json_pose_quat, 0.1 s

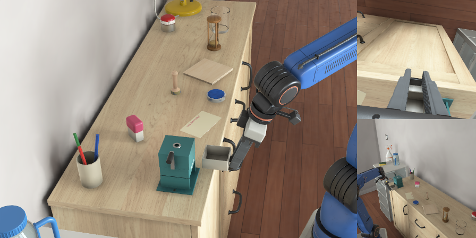R 534 261 40, 33 10 -94, -31 95 -1, 23. Camera 71 1248 954, 45 -68 -58, -85 -52 -4
{"arm": {"position": [0.534, 0.261, 0.040], "rotation": [0.176, -0.156, 0.972, 0.024], "gripper": 0.023}}

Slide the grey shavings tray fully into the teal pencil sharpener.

{"arm": {"position": [0.523, 0.302, 0.030], "rotation": [0.178, -0.159, 0.971, 0.031], "gripper": 0.013}}
